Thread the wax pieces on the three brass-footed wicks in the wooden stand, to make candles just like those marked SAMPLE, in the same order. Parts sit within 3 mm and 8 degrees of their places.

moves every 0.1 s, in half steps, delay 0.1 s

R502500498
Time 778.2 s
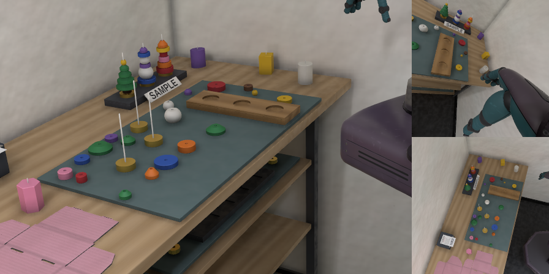C524 R585594619500600500448500586096t515488623i521606624m504606625r487607622l472604602e594497523

B502500504
B508501516
B517502532
B526504546
B532505558
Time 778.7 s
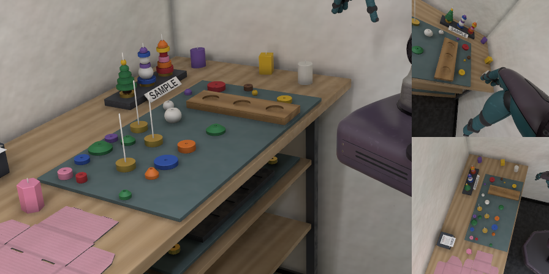C524 R575594621500600500443500582096t515488623i521606624m504606625r487607622l472604602e591497525

R496500502 B536506567
B539507572
B539507573
B537506570
B533506563
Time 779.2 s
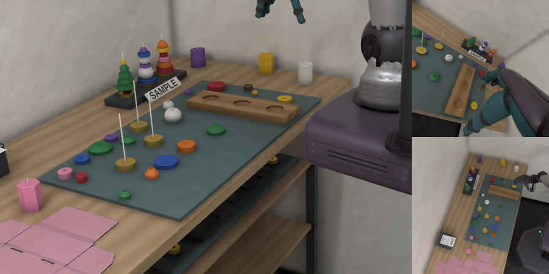C524 R531595625500600500424500566096t515488623i521606624m504606625r487607622l472604602e572497535

B528505553
B521503540
B513501524
hold
hold
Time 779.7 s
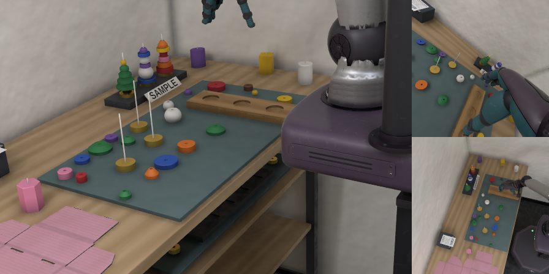C524 R506595621500600500415500553096t515488623i521606624m504606625r487607622l472604602e558497539

hold
hold
hold
hold
hold
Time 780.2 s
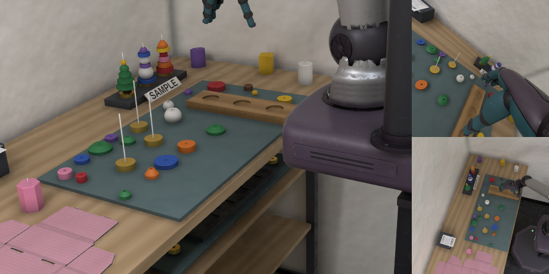C524 R506594622500600500416500554096t515488623i521606624m504606625r487607622l472604602e558497539

hold
Rm500497500
Ri498500500m500480498r500487501l500497502
Ri496500500m500453483r500460494l502476507
Ri495500500m502444459r502439468l506444494
Rm502460454r503448451l507439465
Ri498500500m502484466r502475452l505461454
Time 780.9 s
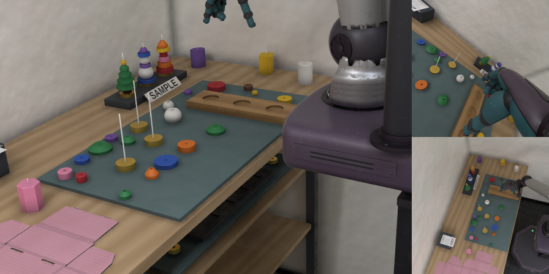C524 R506594622500600500416500554080t515488623i517606624m504560608r487566614l474577609e558497539

Rr501495473l502489464
Rl500500488
Rt500502501i499498501l500501494
R494504497t500512501i499489501
R485508493498500502500i500488501
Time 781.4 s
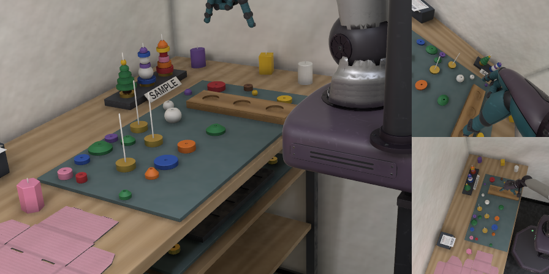C524 R506594622500600500416500554072t515488623i515605624m506544575r490540567l478538562e558497539

R467518489494502503500t500513501i500488500
R450528483492502505500i500489500
R430540478489504507500t500505498i500494500
R417548472485506511500t500508499i500494500
R407554470481506514500t500505500i500493500r500500499
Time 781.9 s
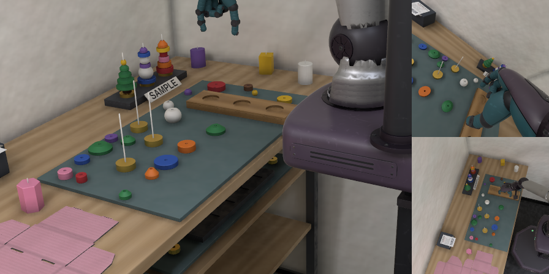C524 R499599619498600496416500555047t515504625i515586625m506544574r490540566l478539559e554498542

R405556469481506514500t500501500i500498500
R403558467481506514500t500508500i500492500m500500499
R403558467483506514500t500502500i500501500m500499500
R403560467483506514500
R405560469481506514500i500504500
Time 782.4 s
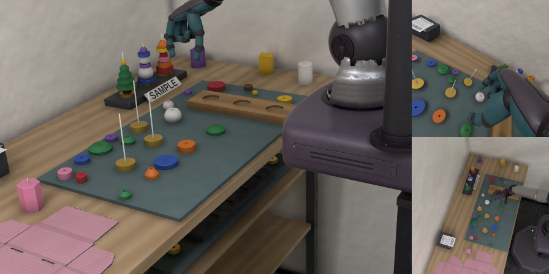C524 R478611613488598483419500558034t515512624i515579625m506544574r490540566l478539559e544502554

R419554473483506512500
R438544478487506509500
R458530484493504507500
R475522490
R487512495
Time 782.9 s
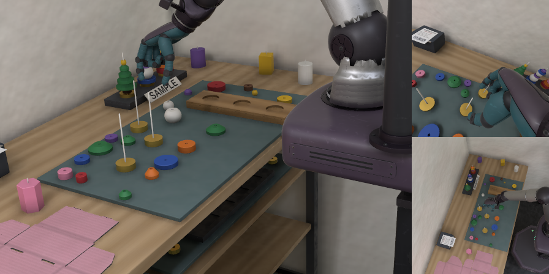C524 R461622607480594473421501561038t515511624i515583625m506543574r490540566l478539559e535508564

R496506498500500502500
hold
hold
hold
hold
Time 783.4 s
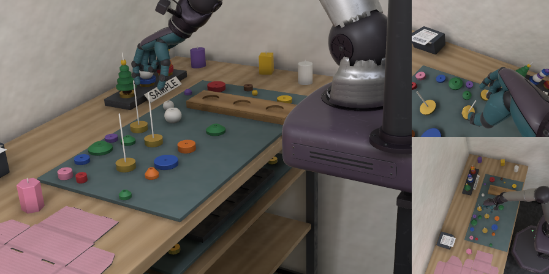C524 R459623607479594473421500561038t515511624i515583625m506543574r490540566l478539559e535509566

hold
hold
R504498498
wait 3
R500510500
R498524500
R498546500
